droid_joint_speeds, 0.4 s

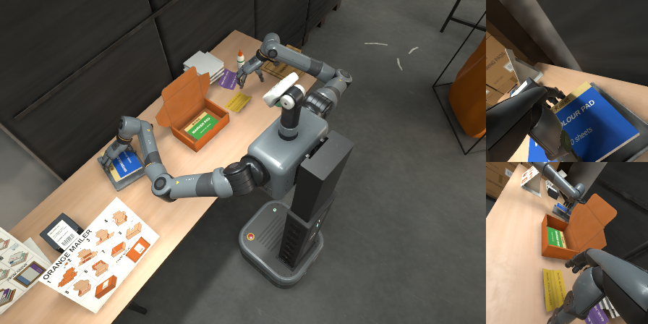R joints 6 67 9 126 93 -80 -20, 475 -285 1055, -1 1 -100, 55 84 0, 94, tips 16 -9 123, 29 102 125, 6 102 124, -18 102 121. L joints 53 50 -51 72 34 -96 103, 685 403 962, 1 2 -100, -23 -97 -2, 96, tips 17 24 117, 30 -118 116, 6 -118 117, -19 -118 114. Torso joints 688. Base. Camera -306 580 2237, 37 -36 -86, -74 -67 -4

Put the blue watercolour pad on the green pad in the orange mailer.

[0.00, 0.00, 0.00, -0.01, 0.00, 0.00, -0.01, 0.02, 0.000, 0.000, 0.000, 0.000, 0.000, 0.000, 0.000, 0.000, 0.000, 0.000, 0.000, 0.000, -0.35, 0.48, 0.15, 1.02, 0.03, 0.06, -0.17, 0.00, 0.002, -0.004, 0.000, 0.000, 0.004, 0.000, 0.000, 0.003, 0.001, -0.003, -0.003, -0.001, -0.001, 0.000, 0.000, 0.000]
